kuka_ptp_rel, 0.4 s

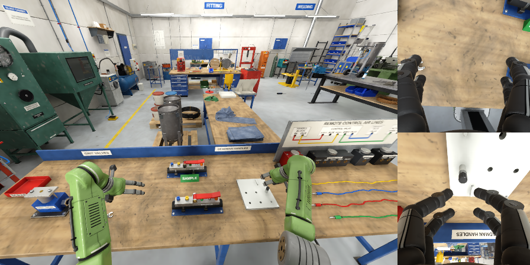R joints 31 -1 71 40 50 -110 -88, 585 -427 103, 42 5 -91, -10 100 1, 32, tips 19 -24 147, 18 24 147, -18 24 146, -18 -24 146. L joints 22 -17 72 75 138 142 -153, 516 312 158, 38 -9 -92, 11 -98 14, 126, tips 18 74 147, 18 -74 147, -18 -74 147, -18 74 147. Torso joints 725. Base. Camera 123 -6 733, 84 -5 -54, -6 -100 0

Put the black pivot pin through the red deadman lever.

R: PTP_REL {A1 0.01, A2 -0.10, A3 -0.90, A4 0.20, A5 -1.20, A6 1.49, A7 -0.21}
R: GRIP(31.9)
